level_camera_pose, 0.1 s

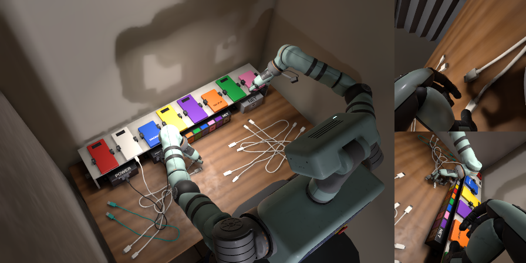R 275 1031 864, -3 100 8, -94 0 -33, 11, tips 14 22 90, 14 56 91, 5 37 63. L 18 1256 663, 13 96 24, -88 0 48, 12, tips 14 -22 91, 14 -57 92, 5 -36 62. Base. Camera 2074, 2 84 54, 100 -2 0
R569758466497600508406500467011t500500500i500500500m500500500 L504814416513596524412500548012t500500500i500500500m500500500 B500500500

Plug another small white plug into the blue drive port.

L504818415513596523413500549012t500501500
